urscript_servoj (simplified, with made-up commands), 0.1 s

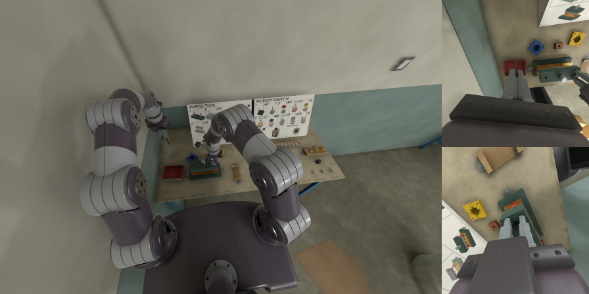R joints -23 35 40 80 0 26 131, 430 -28 128, -1 0 -100, -95 30 0, 19. L joints 4 33 25 67 0 54 159, 544 220 278, 1 0 -100, -31 -95 -1, 4. Torso joints 858. Camera 15 -9 883, 56 -8 -82, -14 -99 0
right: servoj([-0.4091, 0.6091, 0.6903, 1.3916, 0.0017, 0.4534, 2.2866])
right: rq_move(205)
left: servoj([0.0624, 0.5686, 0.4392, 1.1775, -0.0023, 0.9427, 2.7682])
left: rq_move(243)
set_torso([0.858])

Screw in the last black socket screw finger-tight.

right: servoj([-0.4099, 0.6120, 0.6889, 1.3905, 0.0048, 0.4528, 1.7947])
left: rq_move(255)
